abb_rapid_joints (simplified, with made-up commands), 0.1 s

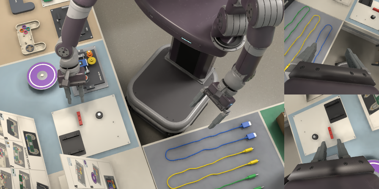R joints 2 43 12 92 62 26 77, 569 -123 72, 33 37 -87, 72 -70 -2, 36. L joints 43 -2 47 131 121 40 -1, 342 285 106, 66 -14 -74, -28 -96 -7, 94. Torso joints 695. Base. Camera 938 395 1521, -34 -21 -92, -61 79 4
T_ROB_R: MoveAbsJ [2.2,42.5,12.2,92.2,61.8,25.7,77.1], v10, fine, tool0;
T_ROB_R: g_MoveTo 35.7;
T_ROB_L: MoveAbsJ [43.3,-1.7,47.0,130.9,120.9,40.1,-1.0], v10, fine, tool0;
T_ROB_L: g_MoveTo 94.0;
Set_torso [694.7];
Set_base [0.0,0.0,0.0];

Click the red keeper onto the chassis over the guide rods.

T_ROB_R: MoveAbsJ [1.2,47.0,9.5,88.2,53.8,28.1,79.7], v200, fine, tool0;
